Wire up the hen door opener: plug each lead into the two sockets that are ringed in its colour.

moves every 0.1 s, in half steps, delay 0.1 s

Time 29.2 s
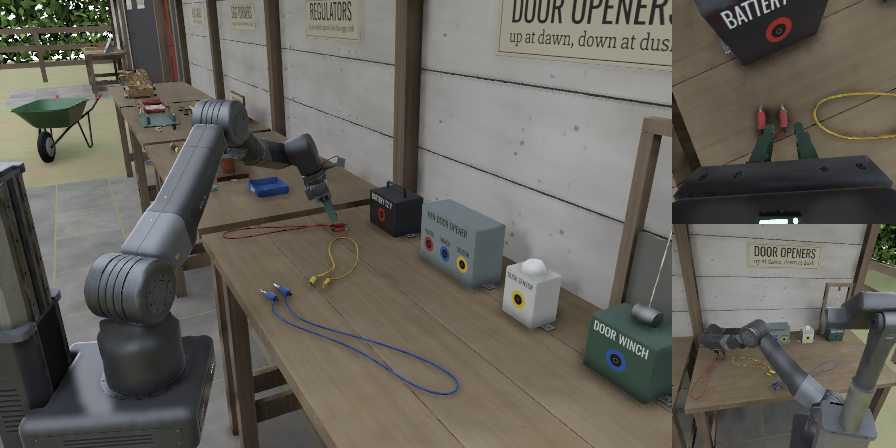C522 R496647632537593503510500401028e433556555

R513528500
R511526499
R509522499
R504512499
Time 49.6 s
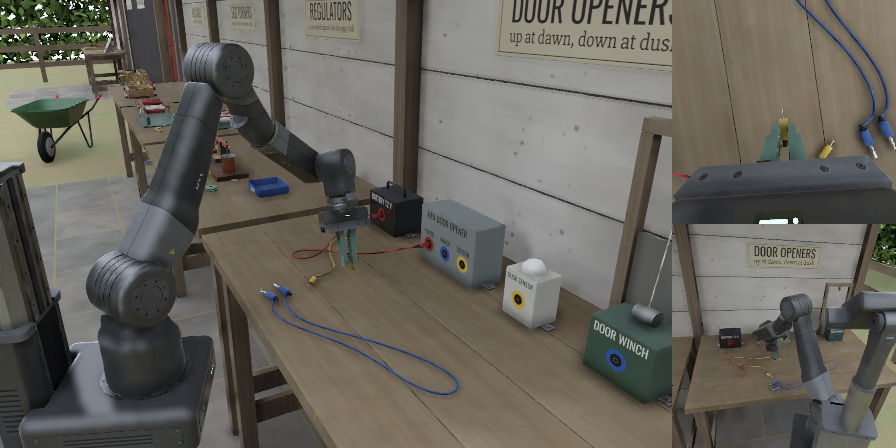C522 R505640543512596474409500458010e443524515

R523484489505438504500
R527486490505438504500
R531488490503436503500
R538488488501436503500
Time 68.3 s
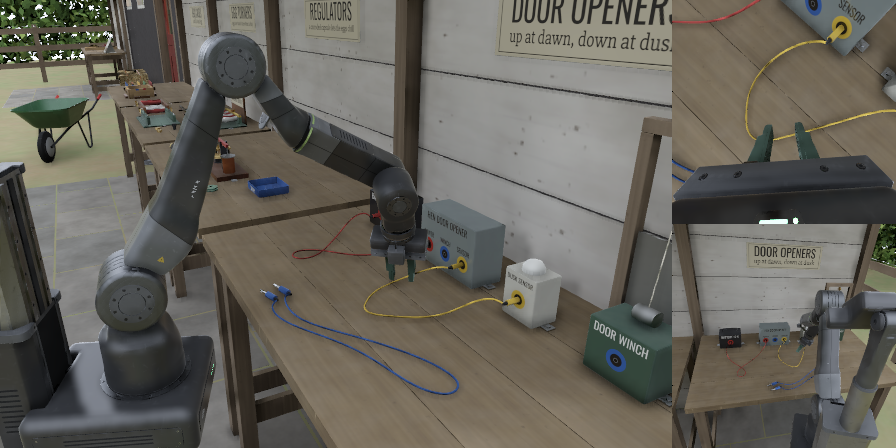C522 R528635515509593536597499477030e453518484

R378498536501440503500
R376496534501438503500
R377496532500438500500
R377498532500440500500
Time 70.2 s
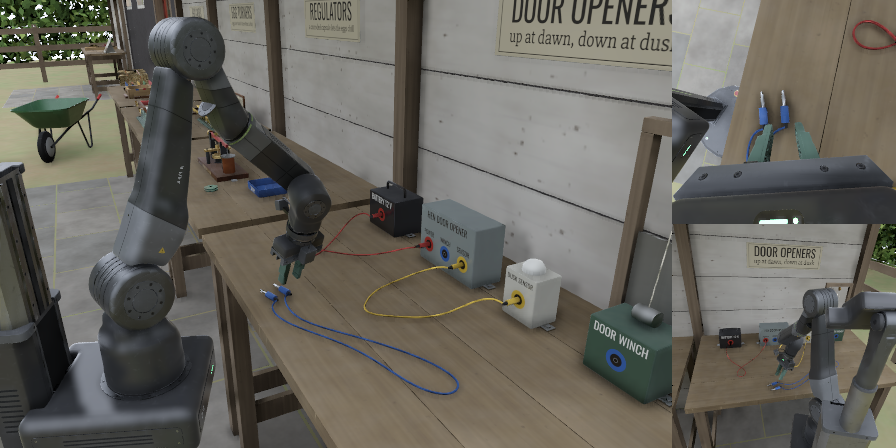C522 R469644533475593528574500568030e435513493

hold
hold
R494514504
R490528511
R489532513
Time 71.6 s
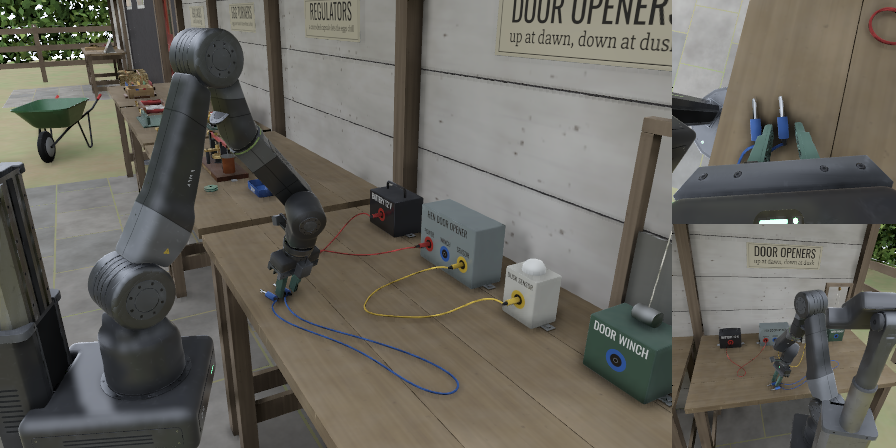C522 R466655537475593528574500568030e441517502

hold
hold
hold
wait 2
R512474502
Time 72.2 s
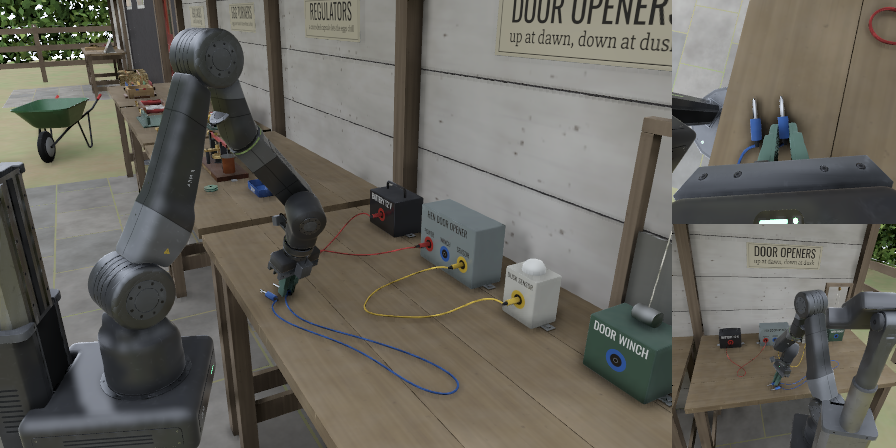C522 R466655537475593528574500568013e441517502

R528452505500504500500
R546442507500518500500
R559446512500534500500
R567458515500548500500
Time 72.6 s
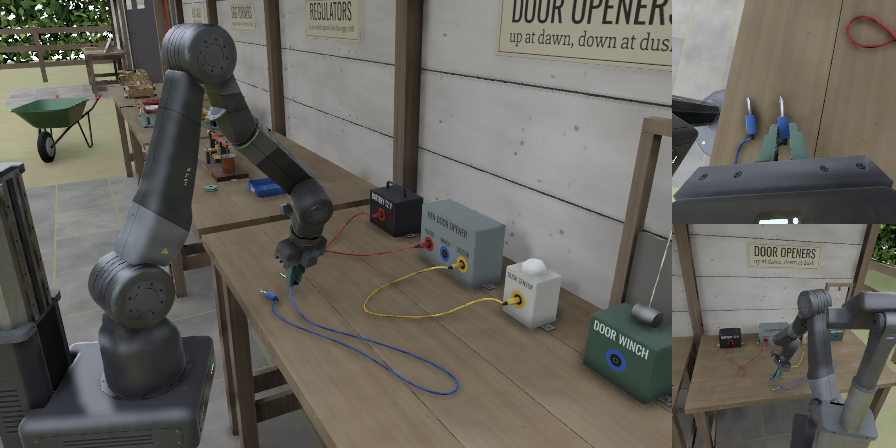C522 R472647538476593529578500563013e438515498

R569472513500558500500
R569482513500562500500
R571484514501562498500
R574486513501562498500
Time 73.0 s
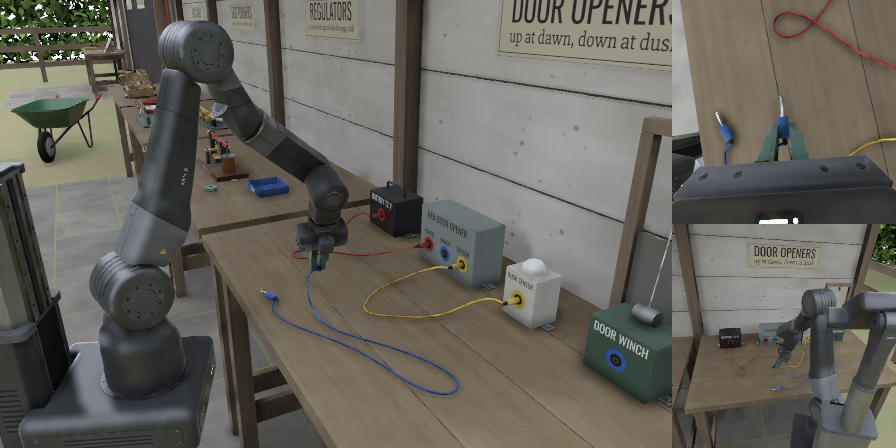C522 R487640541489593536596501527013e439514495

R576488513500564500500
R576492513500564500500
R578494512501562498500
R580496513501562498500
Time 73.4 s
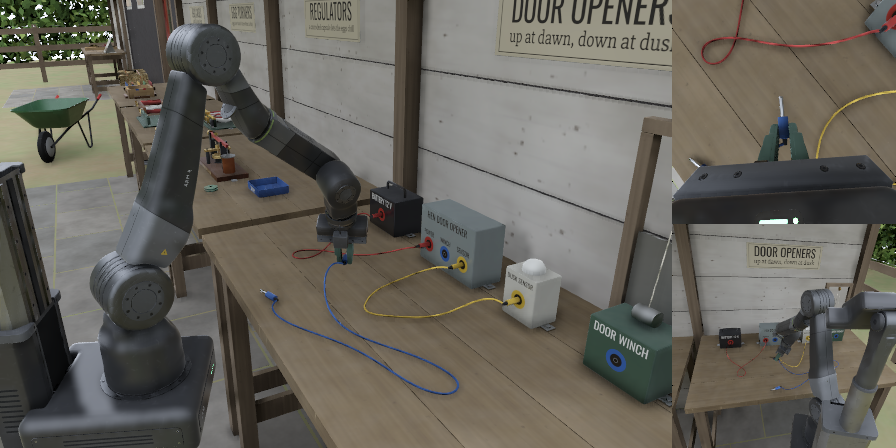C522 R504639545507593537598501480013e441516496

R582498513498564499500
R582502513498564499500
R585506512501564498500
R588510514501562498500
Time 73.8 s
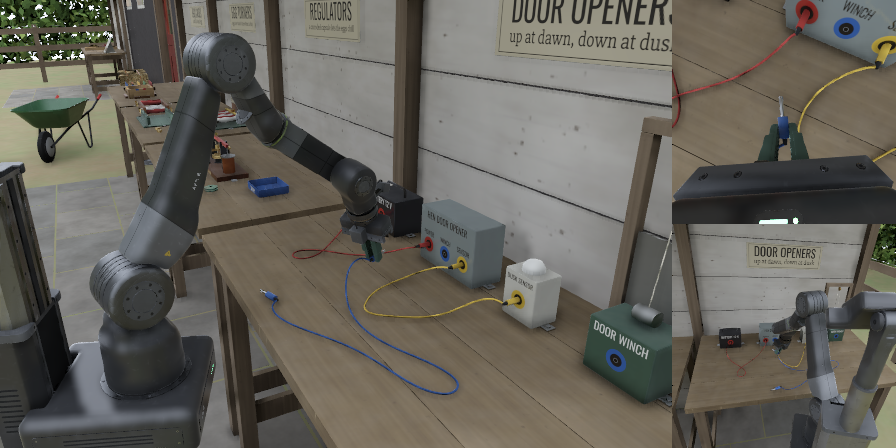C522 R522639548523593528578500437013e447520502

R590512516501556498500
R582512520500540500500
R569512520500524500500
R555510517501512498500
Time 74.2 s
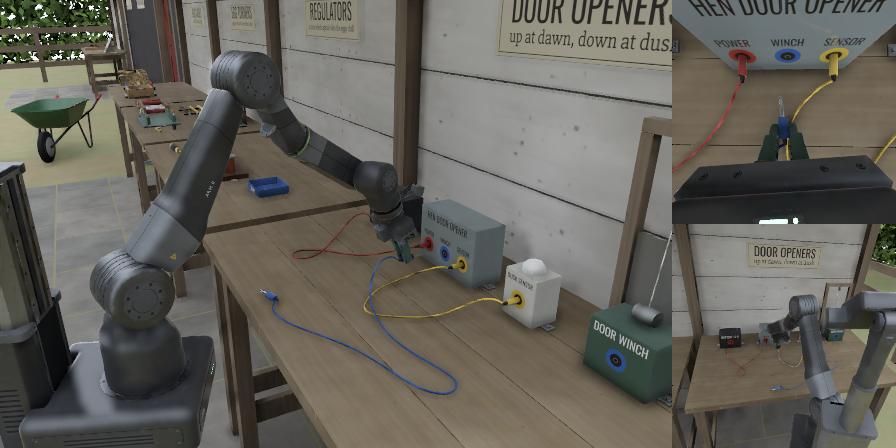C522 R541642552532593518548500412013e457529510

R542506514
R521500507
R506498502500500500500
hold
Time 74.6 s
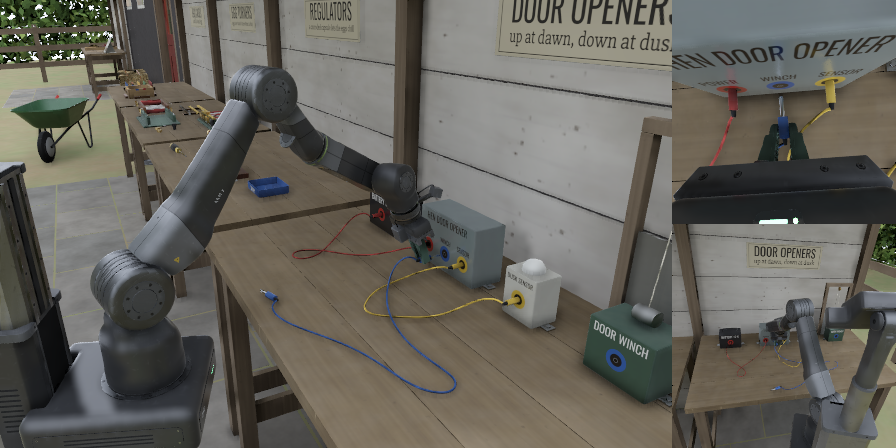C522 R550644555534593516543500410013e463535514

hold
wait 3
R497494497
hold
hold
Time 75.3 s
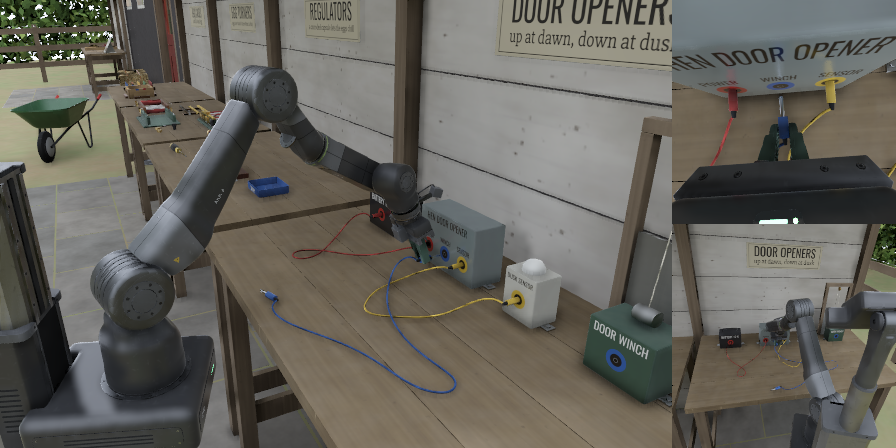C522 R550644555534593516543500410013e463535514

hold
R508496503
R514494507500502500500
R516496508
R515496505
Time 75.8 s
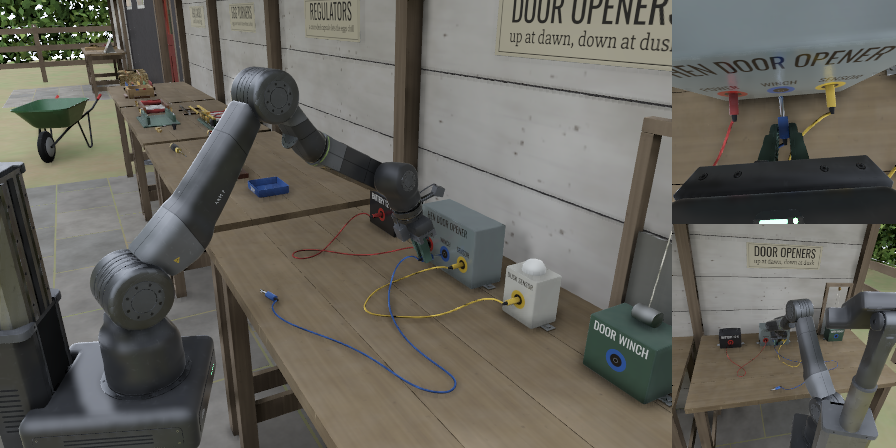C522 R552644556534593515542500409013e464536514

R515496505
R515496505
R517496506503500499500
R518496508
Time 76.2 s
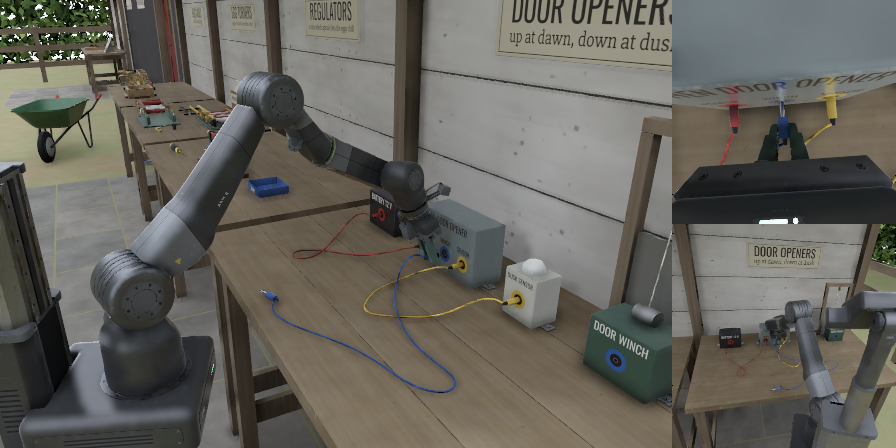C522 R556644558534593515542500409013e466538515

R522496510
R522496510
R526496511
R528496512
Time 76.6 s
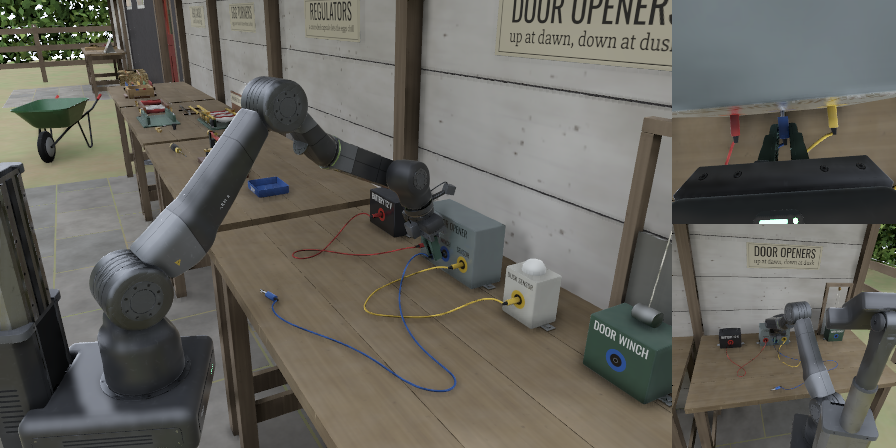C522 R559644559533593515542500409013e469541516

R520496509
hold
hold
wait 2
R509496503
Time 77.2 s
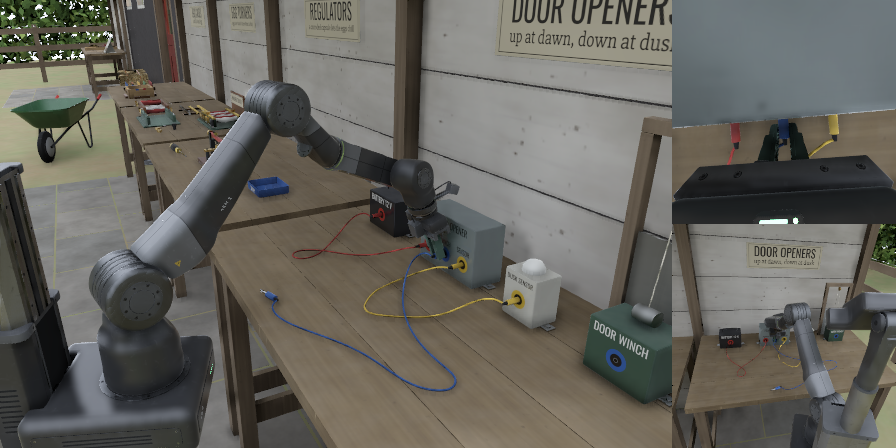C522 R560644560532593515542500409013e470543517

R504496501
R499496497
R495496496501500496500
R493496496
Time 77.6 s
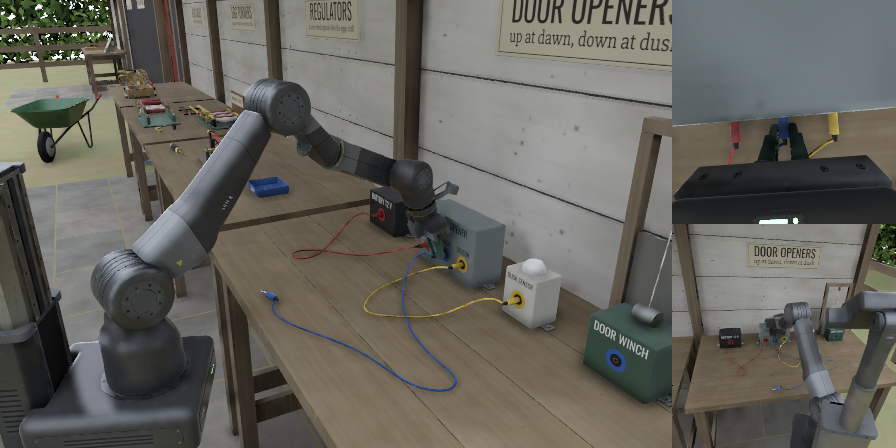C522 R560644560533593516542500409013e469542517

hold
hold
R493494496500500500517
hold
hold
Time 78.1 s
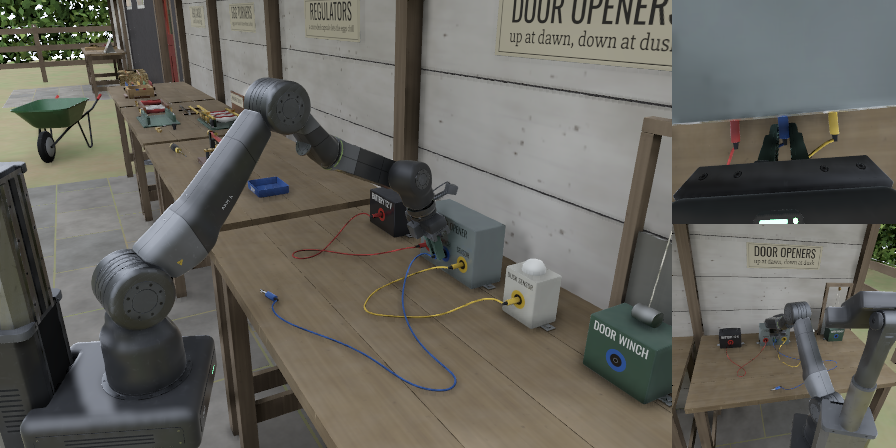C522 R560644560534593516542500409013e469541516

hold
hold
R501498498
hold
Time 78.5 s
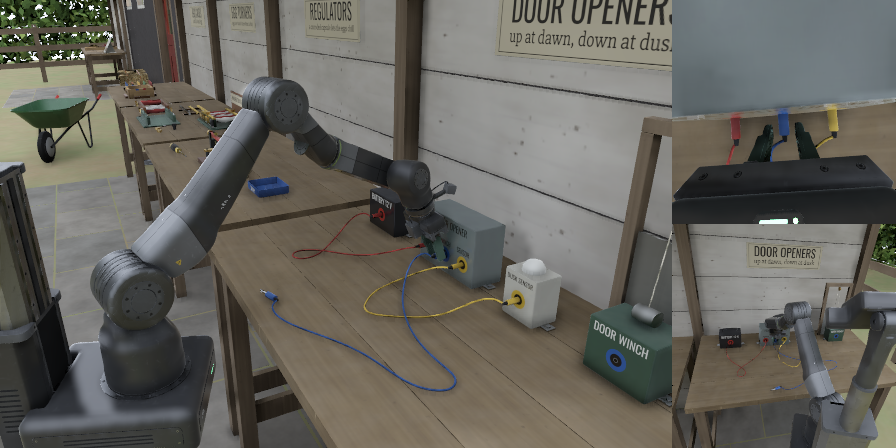C522 R559644560534593516542500409030e468541516

hold
hold
R482476492
R462456483500494500500
R431450472500478500500
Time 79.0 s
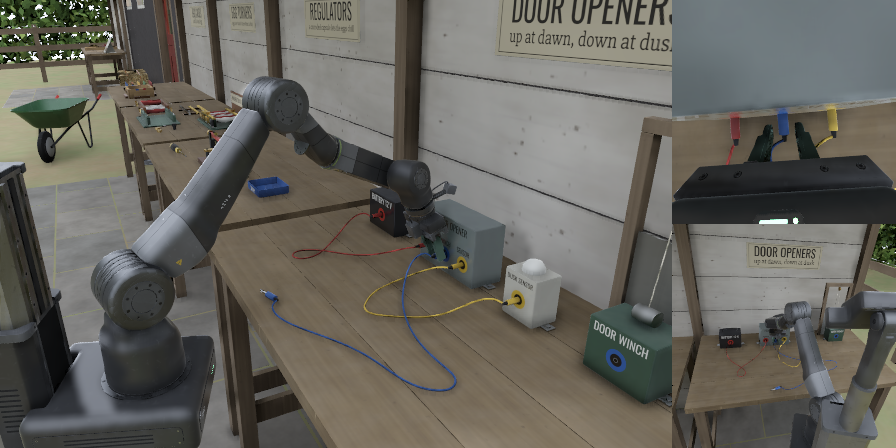C522 R558643559534593516542500409030e467539516

R409462464500460500500
R395478462500446500500
R392492463500438500500
R392496463500436500500
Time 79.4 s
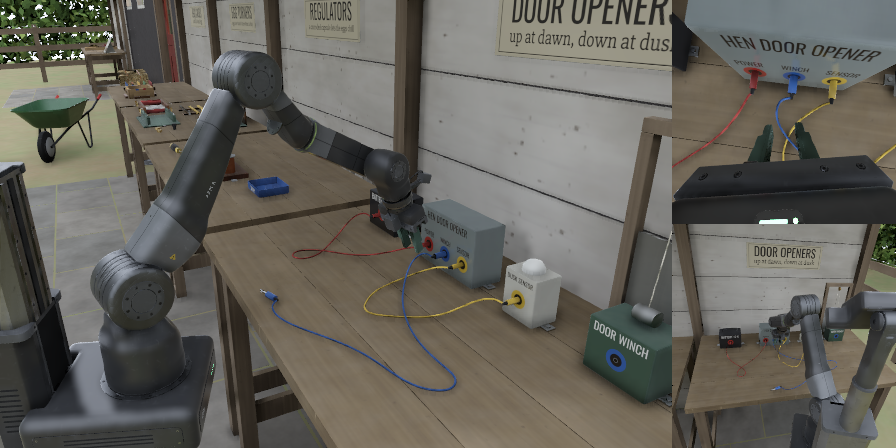C522 R540635553529593524565500424030e455526506

R392496463499436502500
R390496462499436502500
R391498460499434502500
R389498460499434502500
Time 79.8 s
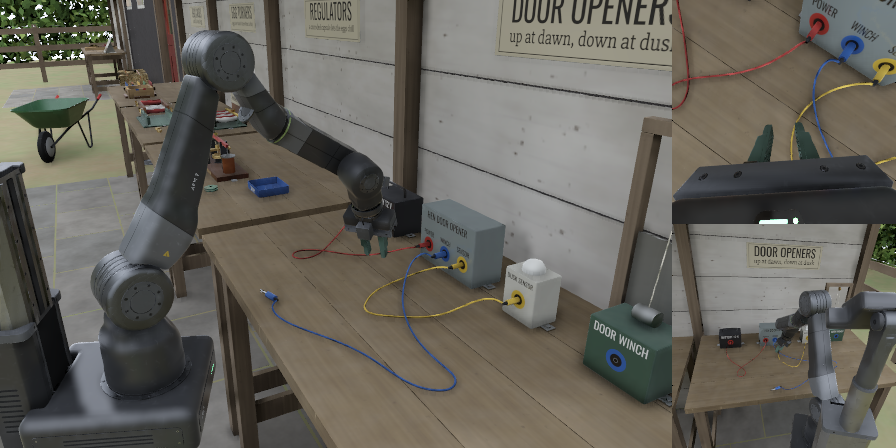C522 R517635545515593535593499462030e445517497

R389496460499434502500
R389496460499434502500
R390498458499434502500
R390498458500434500500
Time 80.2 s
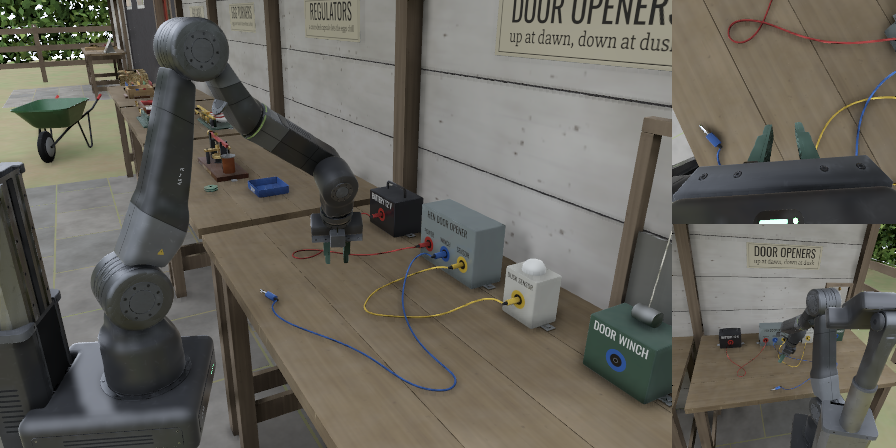C522 R494635536497593537599500510030e436512490

R392500458500436500500
R397516467499442502500
R409532477499450502500
R438538489499468502500
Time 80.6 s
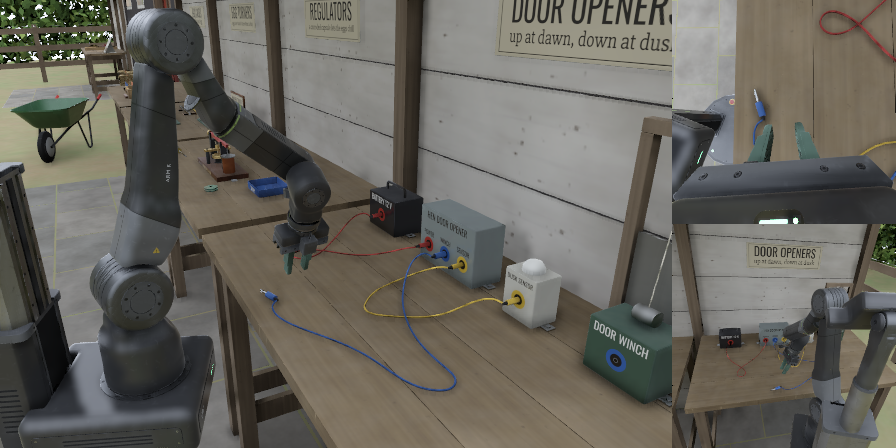C522 R470636528481593532584499554030e428509486

R466536501499486502500
R486522504
R496506501500498500500
hold
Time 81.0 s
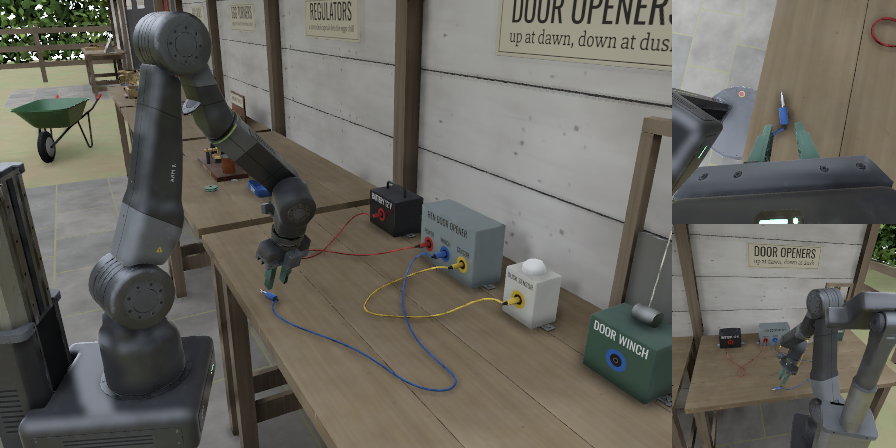C522 R461644527475593528575500566030e430510490

hold
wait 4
R500498500
hold
hold
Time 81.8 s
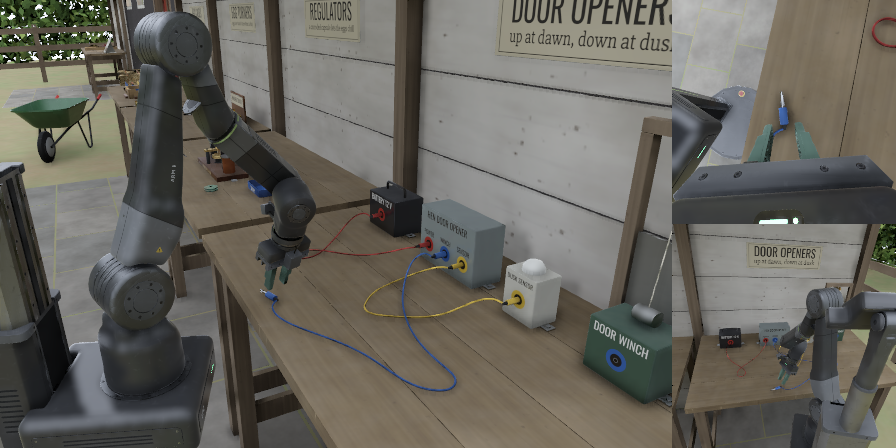C522 R461644527475593528574500567030e430510490

hold
R497512503
R491528507
R490532509
R490530509
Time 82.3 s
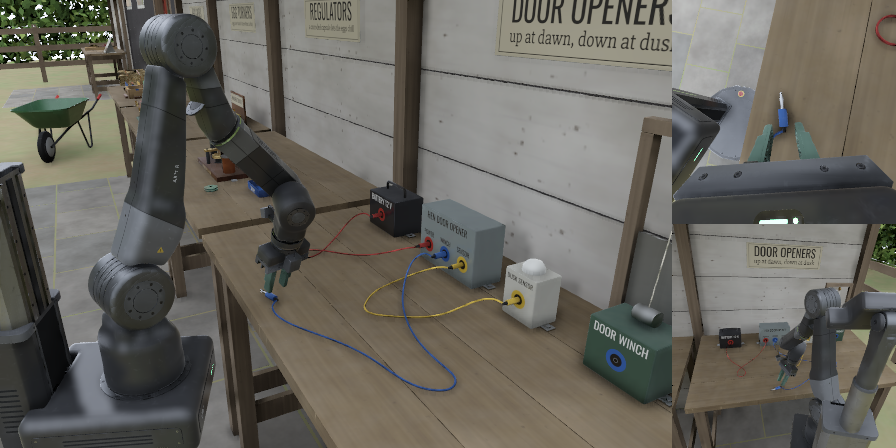C522 R461647528475593528574500567030e433512493

R491526507
R492522506
R496512501
R498502499
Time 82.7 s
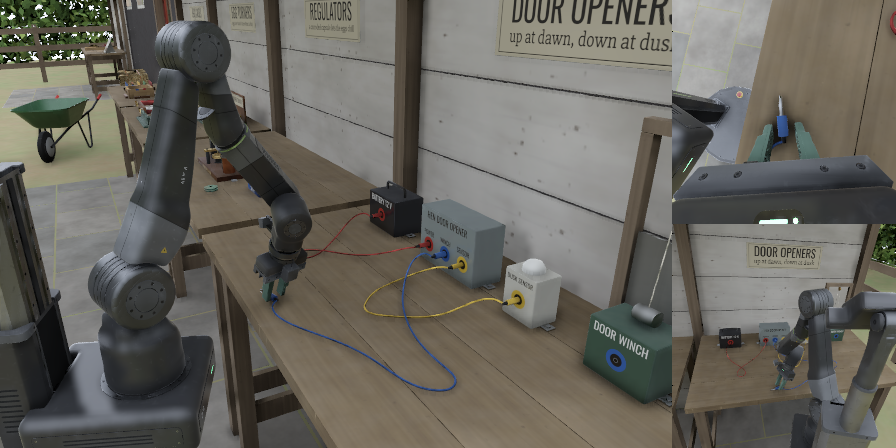C522 R459654530475593528574500567030e437514498

hold
R498496499500500500469
hold
hold
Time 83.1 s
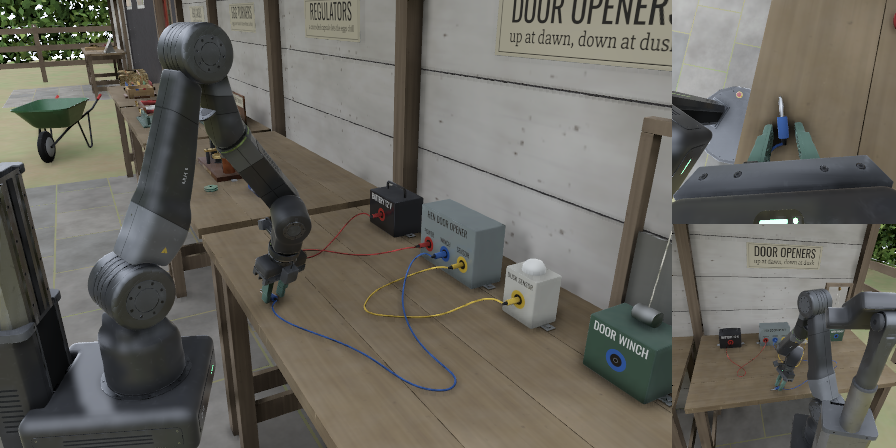C522 R459654530475593528574500567030e437515498

R499498497
hold
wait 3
R511476491
R525454481500502500500
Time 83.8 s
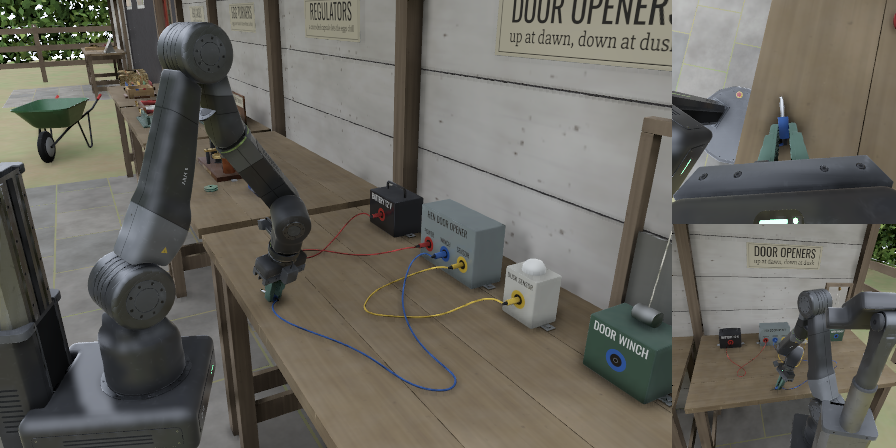C522 R459654530475593528574500567013e437515498

R543444466500510500500
R560448455500520500500
R579462443500532500500
R594476435500542500500
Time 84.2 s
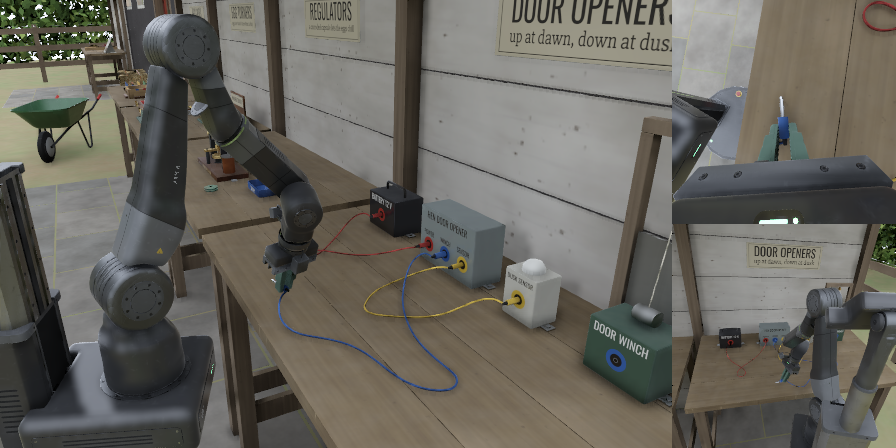C522 R468644524477593530579500561013e434511489

R598484430500546500500
R601486429498546499500
R599486428498546499500
R599486428500546500500
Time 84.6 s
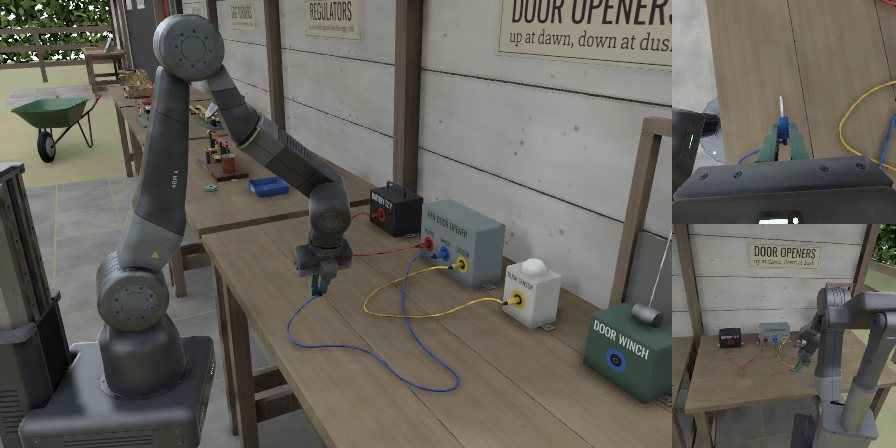C522 R489640509488593536595500532013e439512481

R601486429501546498500
R601488429499546497500
R600490431498544499500
R600494431498544499500
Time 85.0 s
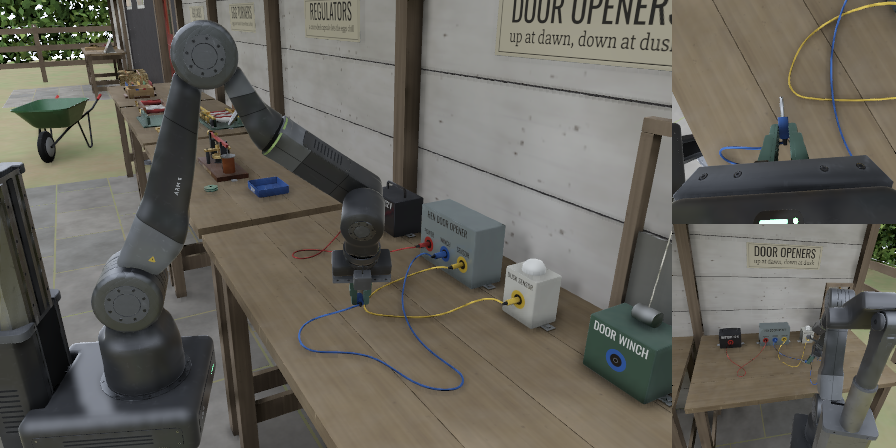C522 R511638494501593538600500498013e448514475

R601496429500544500500
R601494429501542498500
R600496431499540497500
R600498431498540499500
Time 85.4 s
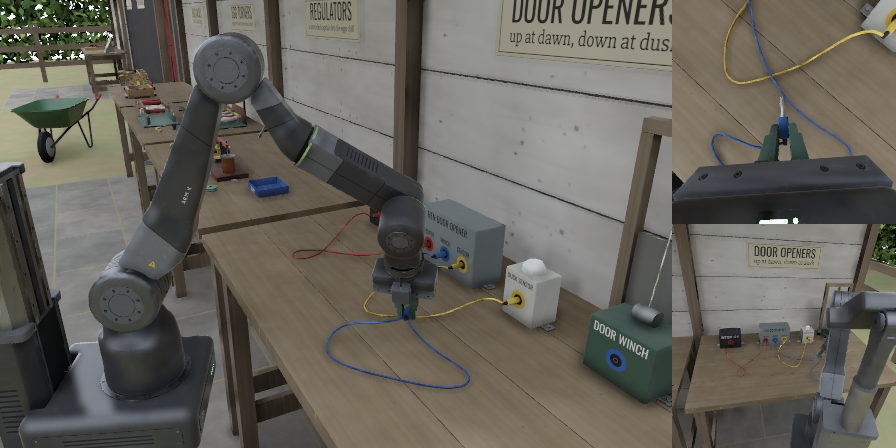C522 R533637478512593536594501465013e458519469

R602502431500540500500
R600502431501540498500
R599504433499538497500
R599504433498538499500
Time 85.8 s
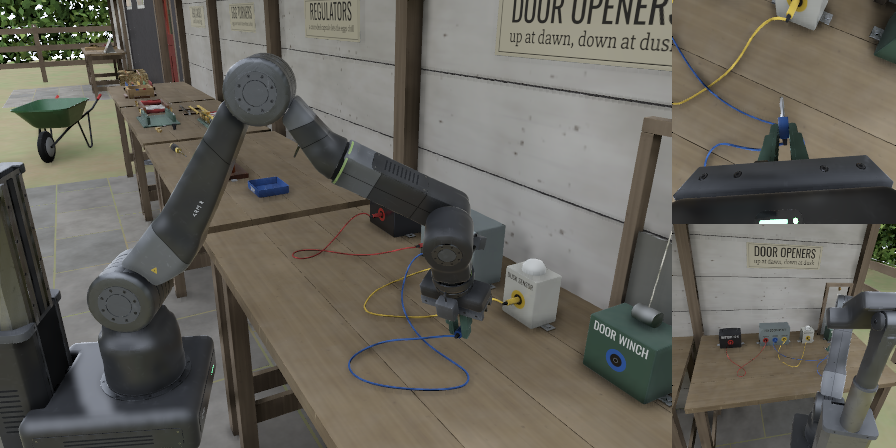C522 R556638463522593530579501439013e470527464

R601506433498538499500
R601506433499536497500
R599508439499534497500
R598508449501532498500
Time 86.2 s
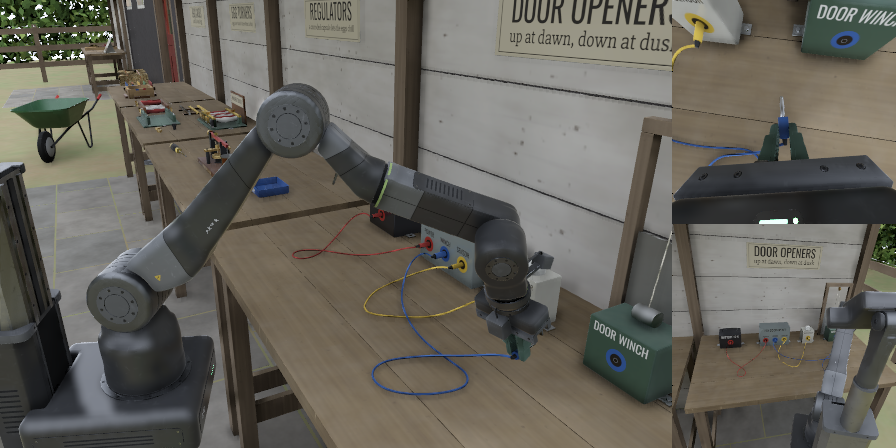C522 R578640448529593522559500419013e483539459

R588508473501524498500
R574510494499514497500
R558508509498508499500
R542506514
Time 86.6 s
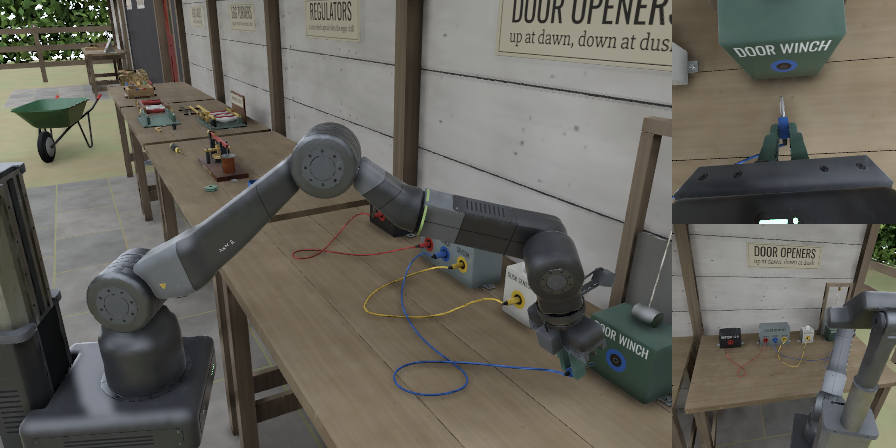C522 R597643440533593517544500410013e494554456

R521500512
R504498506501500498500
R499496502
hold
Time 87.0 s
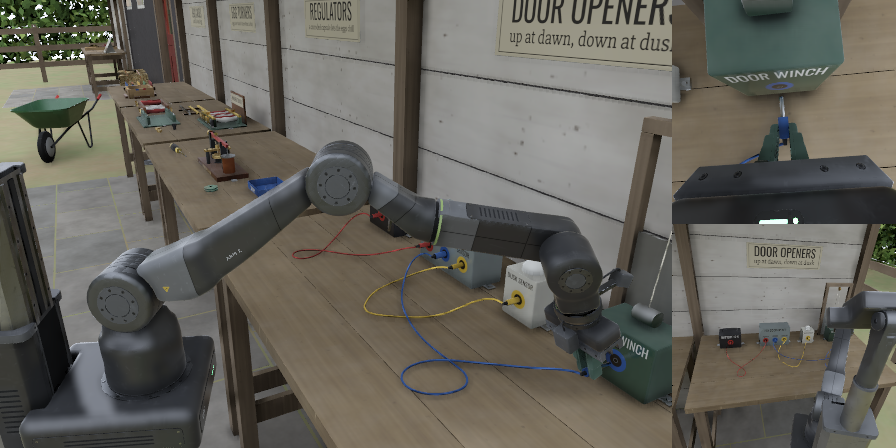C522 R603644442534593516542500409013e498560458

hold
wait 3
R496496501
hold
R497494501
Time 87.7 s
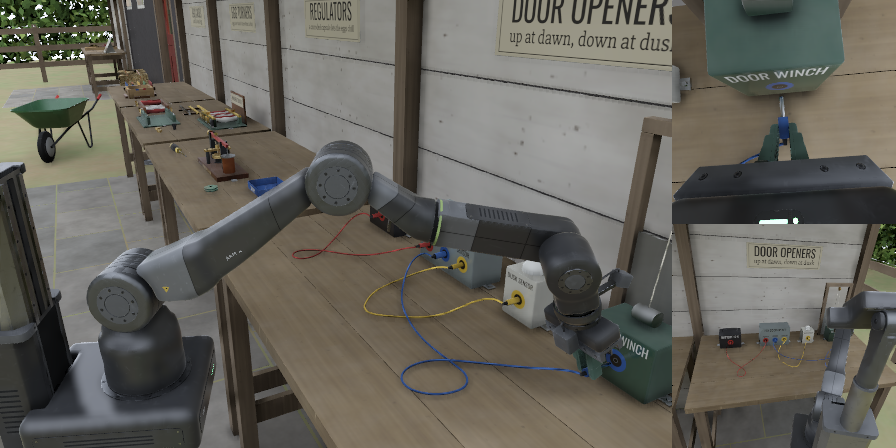C522 R603644442534593516542500409013e498560458

hold
hold
hold
R506496506
R515496512
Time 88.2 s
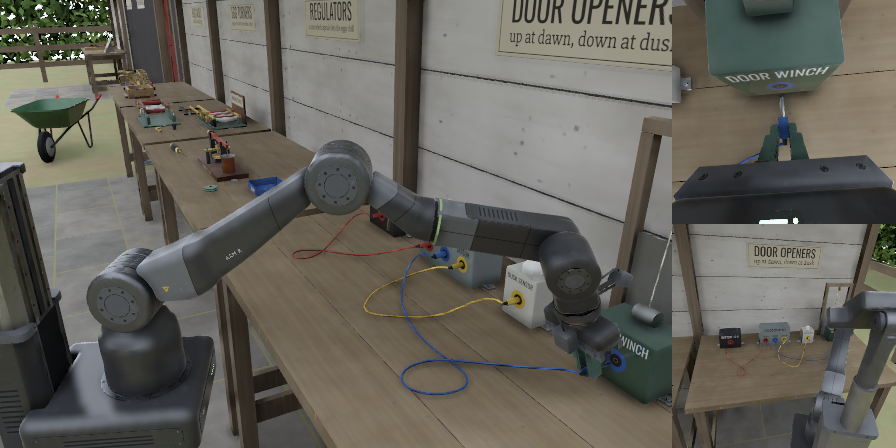C522 R603644442534593516542500409013e498560458

R518498510
R516496508
R516494510
R516496510
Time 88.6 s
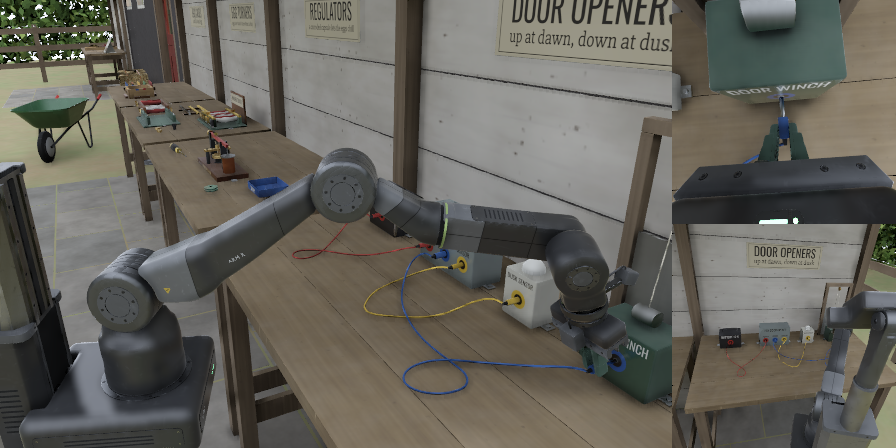C522 R607644444534593516542500409013e500564459

R516496510
R518496510
R521496512
R523496512
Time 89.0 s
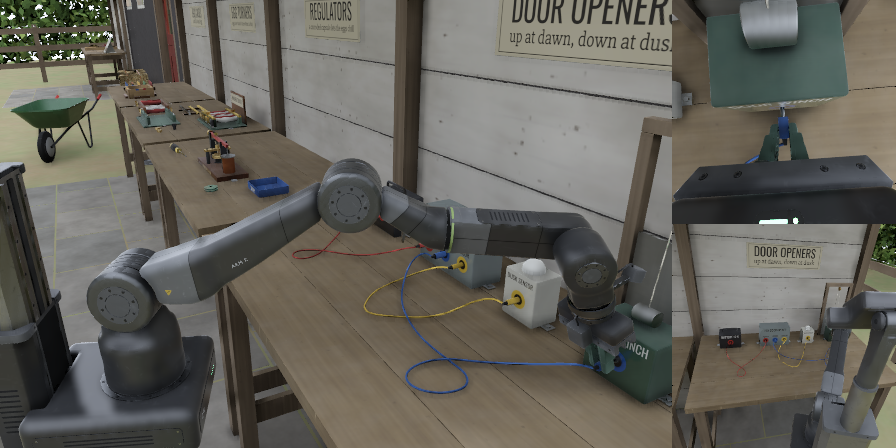C522 R611644446533593516542500409013e503569460

R527498514
R525498513
R518496510
hold
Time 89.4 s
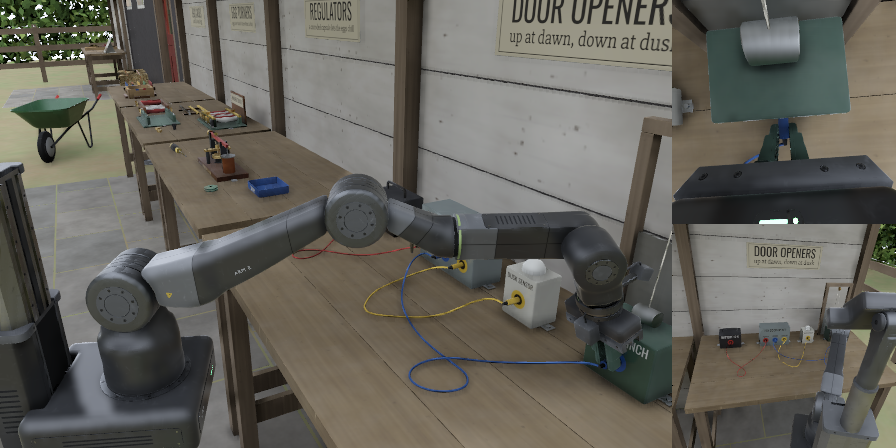C522 R613644447532594516542501409013e506576460

hold
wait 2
R511496506
R503496503
R497496501
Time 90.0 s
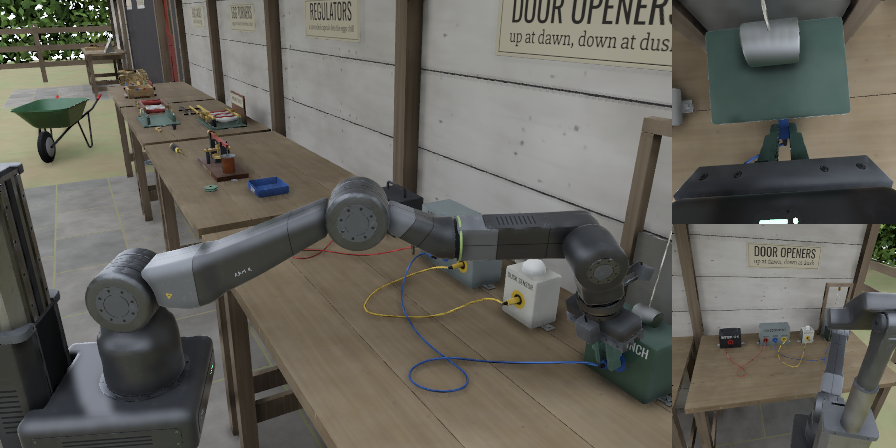C522 R614644447531594515542501409013e506576460

R494496500
hold
hold
R493496502500498500518
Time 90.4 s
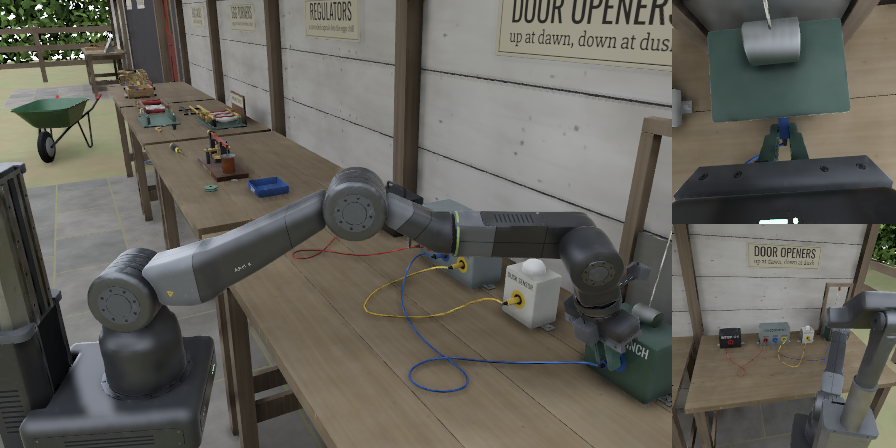C522 R614644447534593516542500409013e504572460

hold
hold
R494496500
hold
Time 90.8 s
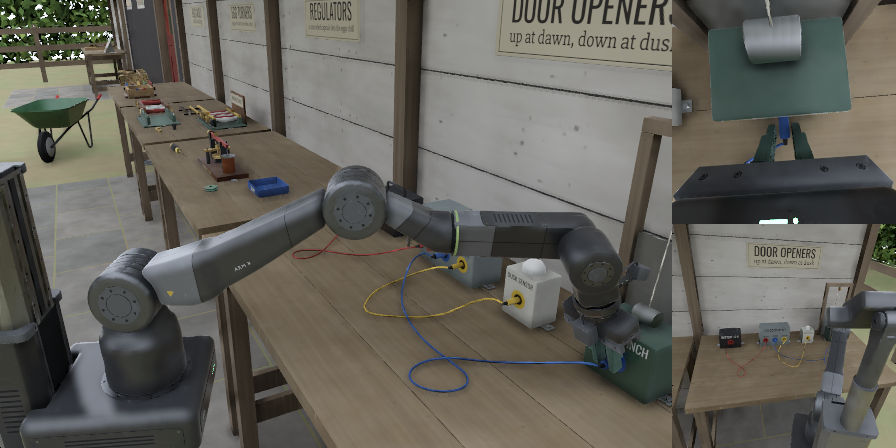C522 R613644447534593516543500410031e504571460

hold
hold
hold
R487480495
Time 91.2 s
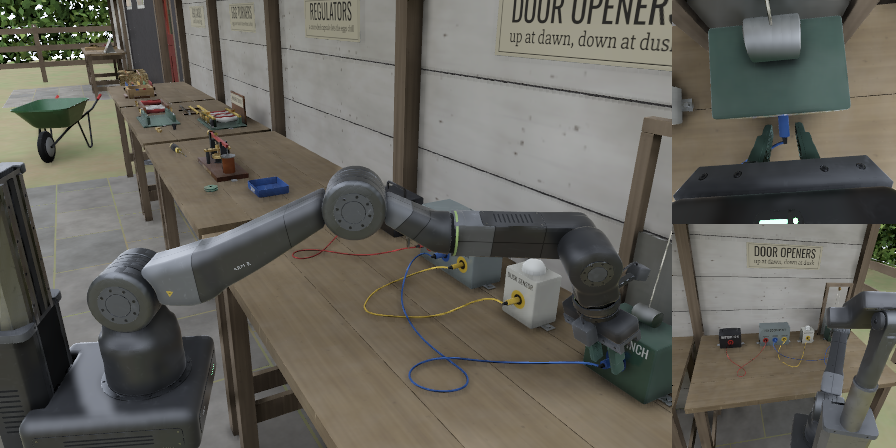C522 R613644447534593516543500410031e504571460

R474464491500500500540
R457444483500500500540
R445434477500500500540
R438428472500500500540
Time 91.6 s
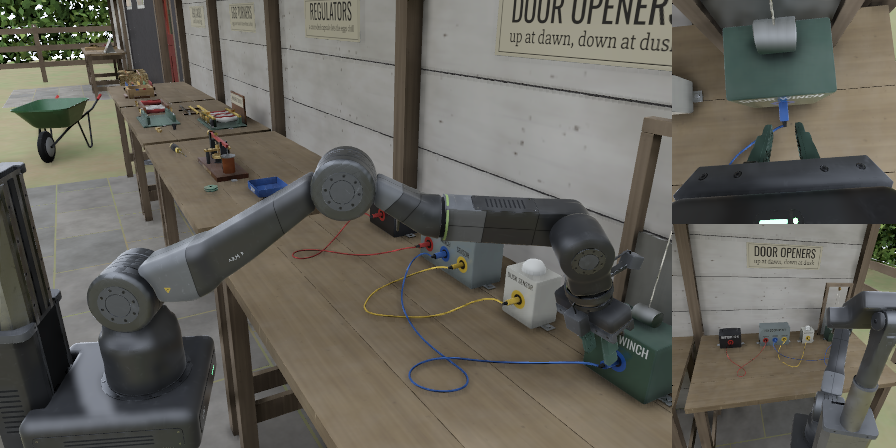C522 R607636444534593516543500410033e500563459

R434428471500500500540
R436434472500500500540
R443440476499500502539
R458456481499500502500
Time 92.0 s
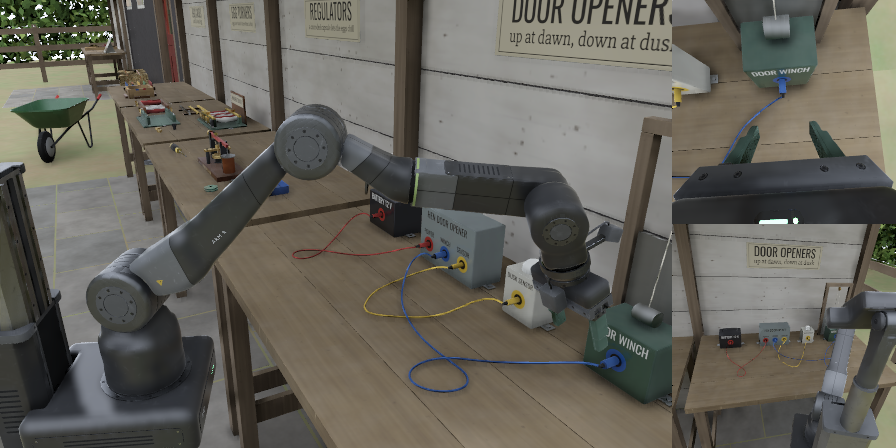C522 R593621437534593516543500410077e488545456

R472470488
R485484495
hold
hold
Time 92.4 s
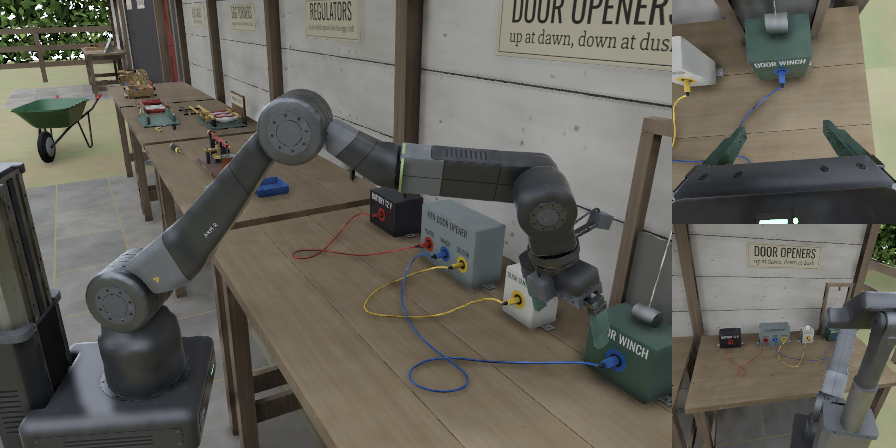C522 R588616435534593516543500410110e482539455

hold
hold
hold
hold
